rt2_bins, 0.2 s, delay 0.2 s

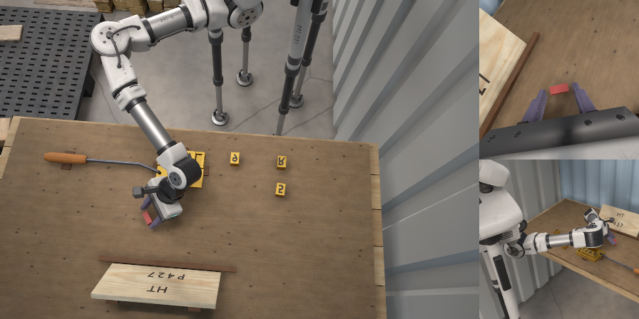R 832 12 826, 50 -34 -80, -57 -82 0, 50. Base. Camera 923 332 1878, -31 -15 -94, -44 90 0

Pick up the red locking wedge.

0 128 128 132 128 128 128 198 128 128 128
